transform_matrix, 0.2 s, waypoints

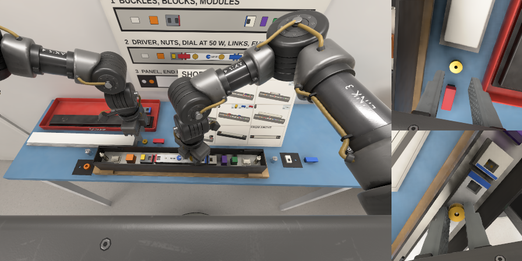R 370 12 927, 0 0 -100, -69 -73 0, 20. L 472 216 918, 0 0 -100, 100 -3 0, 32. Base. Head 0 57. Camera 121 0 1492, 54 0 -84, 0 -100 0
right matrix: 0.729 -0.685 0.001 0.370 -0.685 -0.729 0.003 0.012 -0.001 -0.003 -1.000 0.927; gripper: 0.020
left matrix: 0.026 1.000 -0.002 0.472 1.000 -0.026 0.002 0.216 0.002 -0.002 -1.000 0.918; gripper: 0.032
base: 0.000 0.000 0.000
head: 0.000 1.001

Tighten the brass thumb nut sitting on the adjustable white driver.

right matrix: 0.343 -0.939 0.002 0.369 -0.939 -0.343 0.002 0.013 -0.001 -0.002 -1.000 0.928; gripper: 0.012
left matrix: 0.027 1.000 0.002 0.472 1.000 -0.027 -0.004 0.216 -0.004 0.002 -1.000 0.919
base: 0.001 0.000 0.000
